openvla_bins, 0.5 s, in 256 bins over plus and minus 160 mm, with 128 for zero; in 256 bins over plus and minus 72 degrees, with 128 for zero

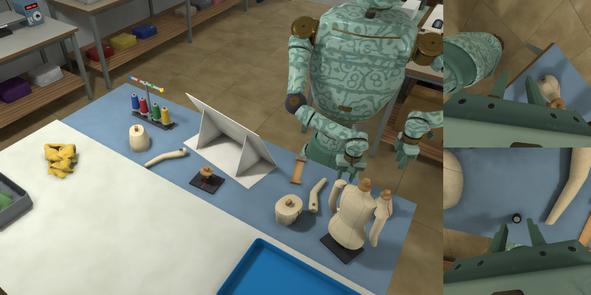R 526 135 1488, 0 75 66, -99 -7 8, 40. L 739 63 1446, 0 75 66, -9 66 -75, 37. Base. Camera 1135, 0 -75 -66

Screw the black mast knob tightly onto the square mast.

128 148 144 128 128 128 94 128 128 128 128 128 128 85 128 128 128
